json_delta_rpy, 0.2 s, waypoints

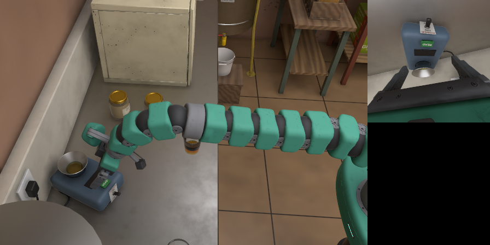R 906 -42 144, 50 -3 -86, 5 100 0, 110. Camera 622 628 1075, 3 -69 -72, -100 -6 2

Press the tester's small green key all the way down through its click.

{"arm": {"position": {"x": -6.0, "y": 5.4, "z": -1.6}, "rotation": {"roll": 0.4, "pitch": 1.9, "yaw": 0.4}}}
